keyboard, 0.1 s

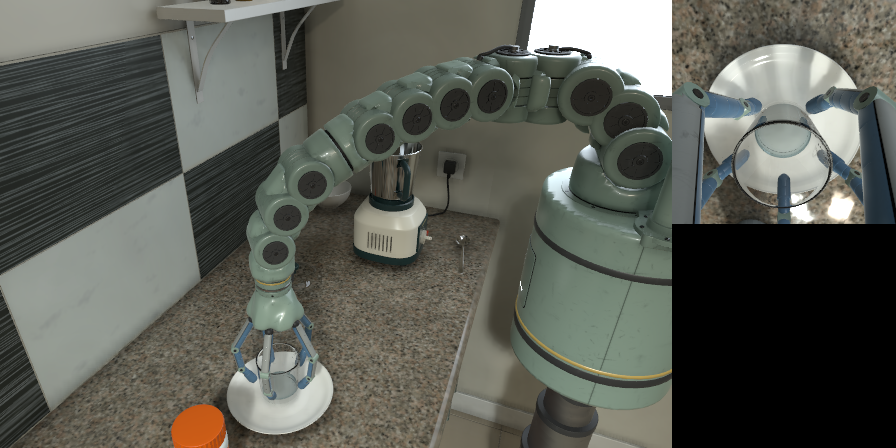R -105 680 659, -1 100 0, 44 0 -90, 81, tips 0 -48 192, 44 -14 192, 27 37 191, -27 38 191, -45 -15 192. Camera 738, 0 48 88, 100 0 0

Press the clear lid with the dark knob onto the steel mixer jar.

> z9
